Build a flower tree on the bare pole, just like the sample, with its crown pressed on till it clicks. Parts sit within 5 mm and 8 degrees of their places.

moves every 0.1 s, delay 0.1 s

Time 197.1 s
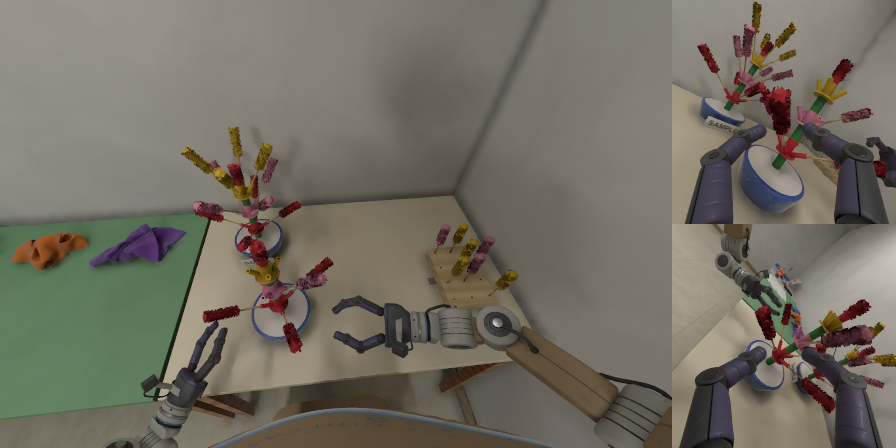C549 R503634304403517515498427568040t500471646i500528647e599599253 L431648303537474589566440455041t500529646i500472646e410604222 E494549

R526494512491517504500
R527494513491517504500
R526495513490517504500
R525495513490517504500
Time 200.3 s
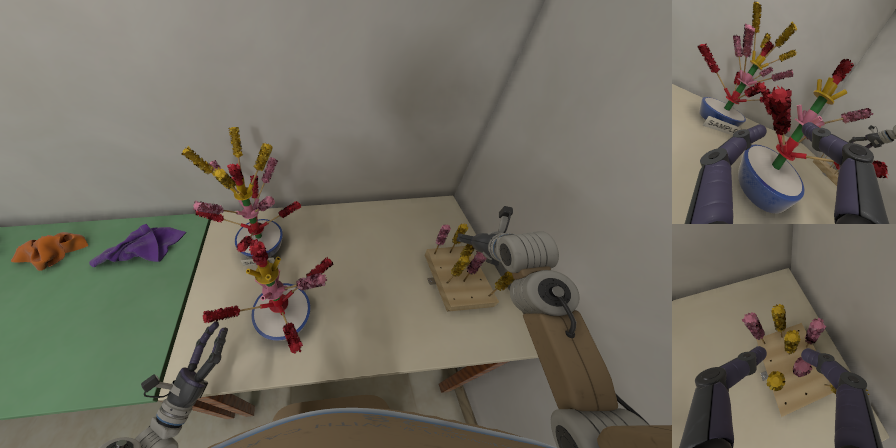C549 R595630354520575563594503466040t500471646i500528647e586604250 L431648303537474589566440455041t500529646i500472646e410604222 E494549

R526500515491517503500
R526499515491516503500
R522499513492514503500
R517499509493511502500
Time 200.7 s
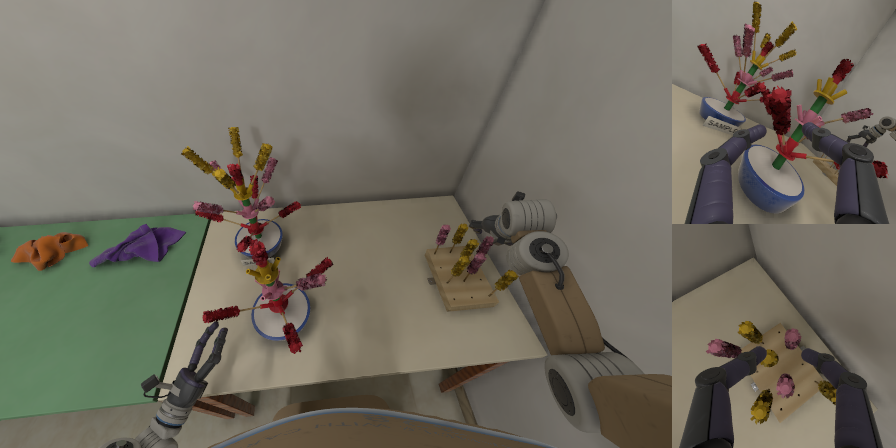C549 R606631360529584546583502445040t500471646i500528647e589599266 L431648303537474589567440455041t500529646i500472646e410604222 E494549

R512498505495508501500
R506498502
hold
hold
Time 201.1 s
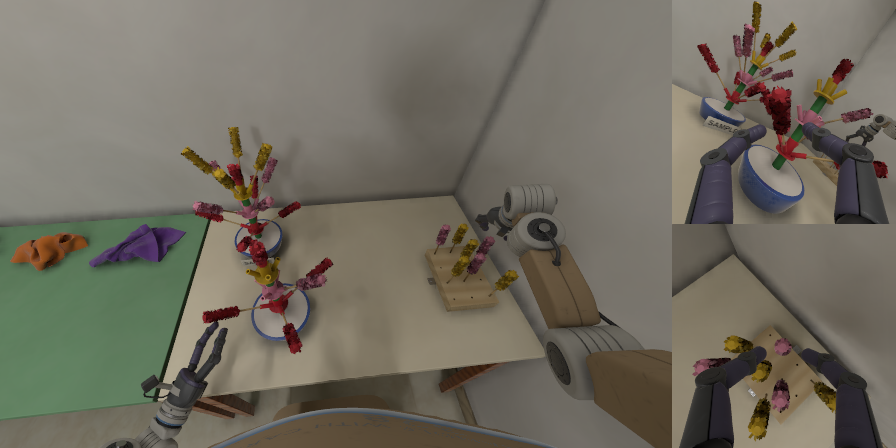C549 R610631362532587538578499437040t500471646i500528647e590595273 L431648303537474589567440455041t500529646i500472646e410604222 E494549

R499499499
hold
hold
R499499499
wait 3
R501508500t500502499i500496499
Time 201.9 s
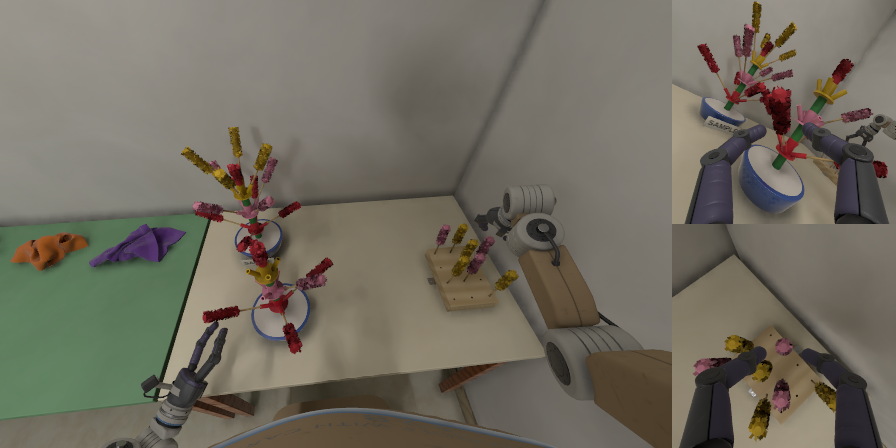C549 R610631363532587539578500437040t500471646i500528647e590595274 L431648303537474589567440455041t500529646i500472646e410604222 E494549

R503517501t500506499i500491498
R503522502t500502500i500497500
R503522503t500504499i500494499
R503521502501501500500t500503501i500498501
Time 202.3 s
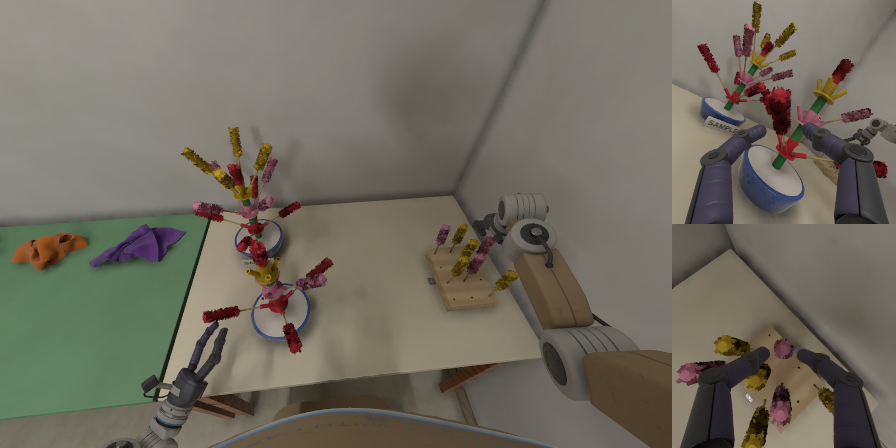C549 R611639364532587538578499437031t500475645i500523646e589595274 L431648303537474589567440455041t500529646i500472646e410604222 E494549

R503516501i500497501
R501509500t500503501i500497501
Rt500505500i500496500
R500498499t500505500i500495500
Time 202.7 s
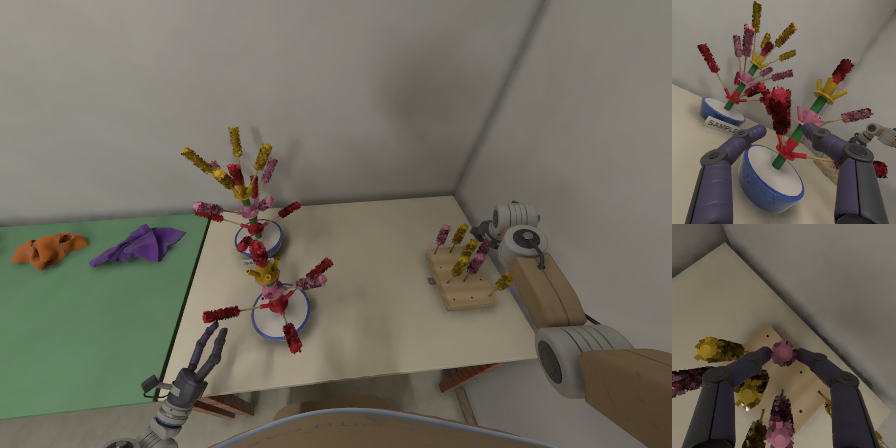C549 R612645365532587539577500436024t500479646i500520647e587595274 L431648303537474589567440455041t500529646i500472646e410604222 E494549

Rt500501500i500498500
Rt500503499i500493498
R500497499t500506497i500488495
R500492499t500509497i500487495
